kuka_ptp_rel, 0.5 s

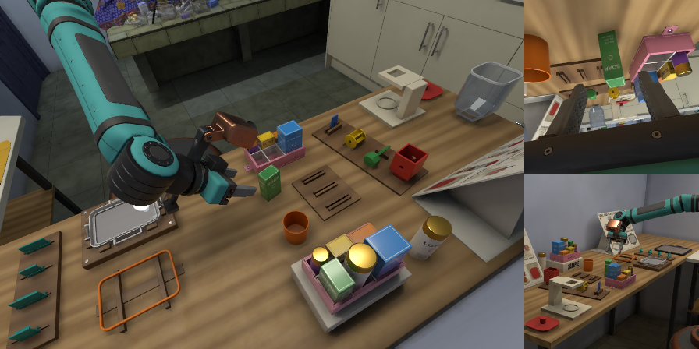R joints -5 4 106 44 81 -110, 641 201 922, -15 68 -72, -98 -22 0, 61. Camera 1004 114 1361, -61 24 -76, 46 88 -10

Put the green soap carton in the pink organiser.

PTP_REL {A1 -2.58, A2 0.16, A3 1.32, A4 0.79, A5 -2.73, A6 0.71}
